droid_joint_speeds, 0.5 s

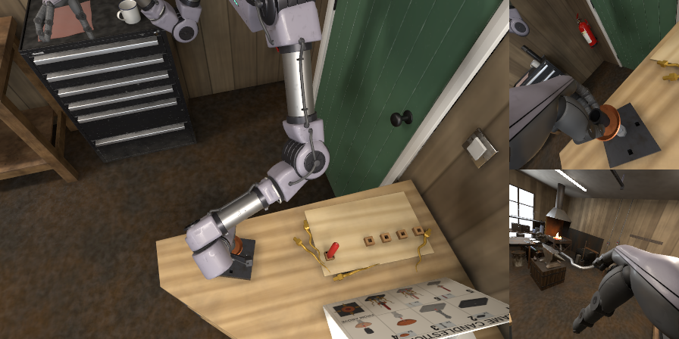R joints 17 5 135 38 -90 12, 503 -148 539, 22 52 -83, 88 26 40, 96, tips 15 -12 123, 26 105 124, 5 106 125, -16 106 122, -40 102 103. L joints 1 38 79 69 -103 -122, 303 453 163, 0 0 -100, 44 90 0, 26, tips 15 -26 124, 22 -68 125, 5 -66 125, -12 -43 56, -28 -40 51. Torso joints 754. Base. Camera 354 775 1100, -21 -48 -85, -91 42 -1

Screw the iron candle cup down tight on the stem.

[0.00, 0.01, 0.00, 0.00, 0.00, 0.00, 0.00, 0.000, 0.000, 0.000, 0.000, 0.000, 0.000, 0.000, 0.000, 0.000, 0.000, 0.000, 0.000, 0.000, 0.000, 0.000, -0.82, 0.46, 0.54, 0.55, 1.74, 1.69, 0.61, 0.000, 0.012, -0.001, 0.000, -0.012, 0.000, 0.000, -0.014, 0.000, 0.000, 0.005, 0.018, 0.001, 0.004, 0.013, 0.000, 0.000, 0.000, 0.000]
